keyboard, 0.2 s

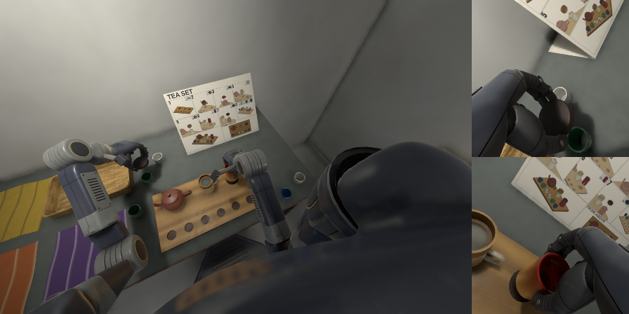R -18 574 322, -1 100 0, -41 -1 91, 49, tips 15 12 124, 24 76 126, 6 76 126, -10 42 56, -22 42 51. L -382 531 333, 0 100 0, -18 0 -98, 48, tips 16 -15 124, 24 -78 125, 7 -78 125, -10 -43 56, -22 -42 51. Base. Head -25 56. Camera 674, 0 83 56, 100 0 0

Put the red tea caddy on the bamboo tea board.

R> d1 f8 s1 x15 L> x15
